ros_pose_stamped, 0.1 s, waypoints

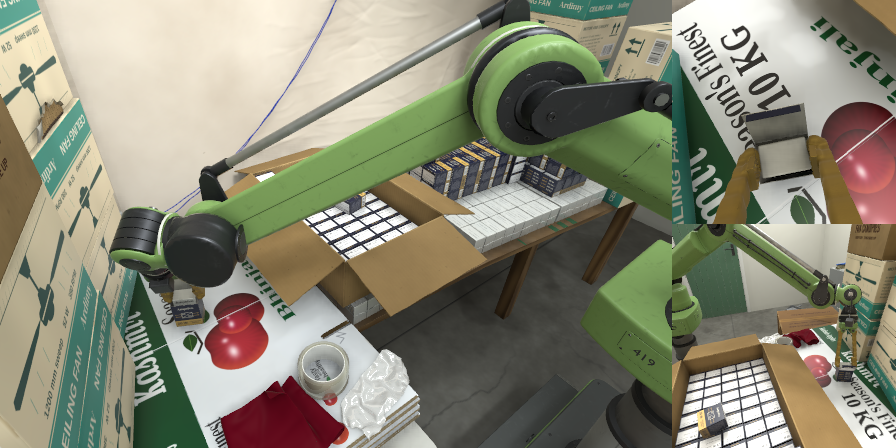R 734 -698 750, -18 -40 -90, -91 43 -1, 45. Camera 823 -48 1359, -47 -65 -59, -81 58 1
pose: {position: {x: 0.7342, y: -0.6977, z: 0.7503}, orientation: {x: 0.522, y: -0.823, z: 0.122, w: 0.188}}
gripper: {position: 0.0446}

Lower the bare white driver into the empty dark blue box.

pose: {position: {x: 0.7337, y: -0.6978, z: 0.7492}, orientation: {x: 0.522, y: -0.823, z: 0.122, w: 0.188}}
gripper: {position: 0.0527}
